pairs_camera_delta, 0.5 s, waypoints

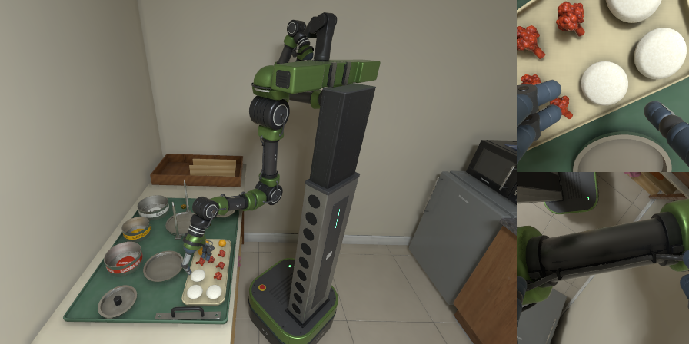R 231 -492 1306, -3 88 48, -66 -37 65, 126, tips 0 -75 146, 12 74 147, -12 74 147. L -236 357 974, -2 88 48, -54 40 -74, 70, tips 0 44 145, 12 -43 147, -12 -43 147. Base. Camera 1697, 3 -88 -48

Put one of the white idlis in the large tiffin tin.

R: position x=+1 y=+0 z=+0 rotation rx=+0.0 ry=+0.0 rz=+0.0 | L: position x=-6 y=+57 z=+31 rotation rx=-0.6 ry=+0.8 rz=+1.5 grip=+1 thumb thumb_x=+0 thumb_y=+0 thumb_z=+0 index index_x=+0 index_y=-1 index_z=+0 middle middle_x=+0 middle_y=-1 middle_z=+0 | base forward=+0 left=+0 turn_left=+0.0
